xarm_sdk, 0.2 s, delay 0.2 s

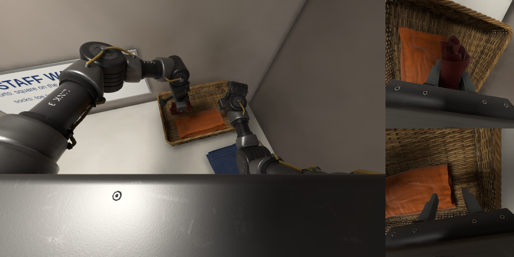R 596 -183 110, 19 6 -98, 28 -96 0, 52. L 587 70 150, 19 6 -98, 94 28 20, 33. Base. Head 0 63. Camera 114 0 817, 45 0 -89, 0 -100 0
right.set_servo_cartesian([596.2, -182.8, 109.8, -179.9, -11.6, 16.5])
right.set_gripper_position(400)
left.set_servo_cartesian([587.4, 70.4, 149.9, 168.2, -0.2, 106.7])
left.set_gripper_position(257)
base.move(0.0, 0.0, 0.0)
head.move(0.0, 63.0)

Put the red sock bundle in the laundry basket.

right.set_servo_cartesian([596.1, -182.6, 109.9, -179.9, -11.6, 16.5])
left.set_servo_cartesian([587.6, 70.1, 150.1, 168.2, -0.2, 106.8])
left.set_gripper_position(256)
base.move(0.2, 0.0, 0.0)
head.move(-0.1, 62.9)
